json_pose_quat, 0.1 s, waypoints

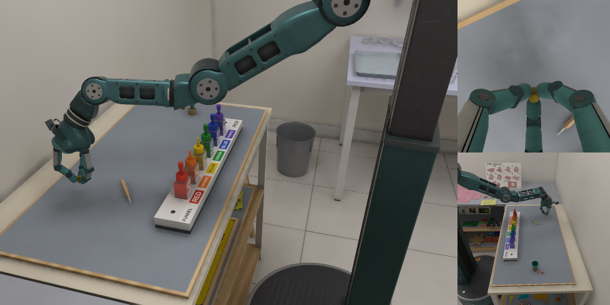R 650 268 75, 5 5 -100, -70 -71 -7, 8, tips 0 -12 152, 11 6 153, -12 7 152. Base. Camera -29 949 706, 30 -79 -54, -93 -36 -1
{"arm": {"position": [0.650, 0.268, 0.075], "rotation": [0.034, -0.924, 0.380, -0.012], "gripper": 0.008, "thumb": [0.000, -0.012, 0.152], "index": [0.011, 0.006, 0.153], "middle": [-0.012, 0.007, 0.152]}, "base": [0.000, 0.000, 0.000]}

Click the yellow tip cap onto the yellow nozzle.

{"arm": {"position": [0.632, 0.232, 0.097], "rotation": [0.032, -0.924, 0.380, -0.013], "gripper": 0.000, "thumb": [0.000, -0.007, 0.150], "index": [0.002, 0.001, 0.148], "middle": [-0.004, 0.002, 0.148]}}
